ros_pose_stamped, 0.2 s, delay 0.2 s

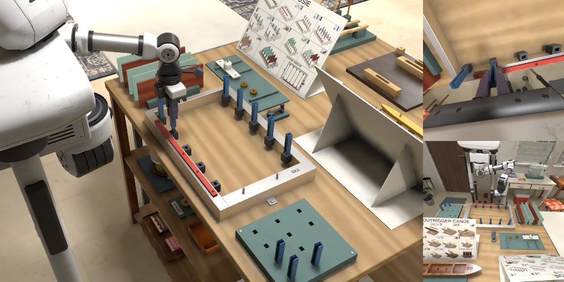R 559 229 116, 0 0 -100, -1 -100 0, 13. Base. Camera 87 -824 992, 38 66 -65, 86 -50 0
pose: {position: {x: 0.5592, y: 0.2289, z: 0.1156}, orientation: {x: -1.000, y: 0.007, z: 0.000, w: 0.001}}
gripper: {position: 0.0130}
base: {forward: 0.0000, left: 0.0000, turn_left: 0.000}

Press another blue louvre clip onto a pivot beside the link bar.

pose: {position: {x: 0.5589, y: 0.2287, z: 0.1054}, orientation: {x: -1.000, y: 0.006, z: 0.000, w: 0.001}}
gripper: {position: 0.0000}
base: {forward: 0.0000, left: 0.0002, turn_left: 0.000}
